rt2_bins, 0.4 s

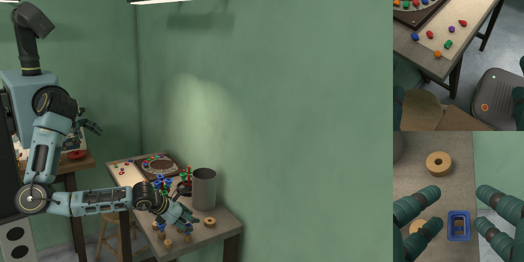R 383 -513 80, 73 -10 -67, -14 -99 0, 33, tips 19 -24 131, 19 25 131, -19 24 131, -19 -24 131. L 312 282 157, 27 -76 -59, -93 -37 5, 112, tips 19 66 131, 19 -66 131, -19 -66 131, -19 66 131. Base. Camera -127 -1200 741, 57 74 -36, 80 -61 2

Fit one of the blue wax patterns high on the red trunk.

0 128 128 125 128 128 128 203 128 132 128 128 124 128 128 124 128 128 133 128 128 128 128 128 128 128 0 128 128 128 128 128 128 128 128 128 128 128 128 128 128 128
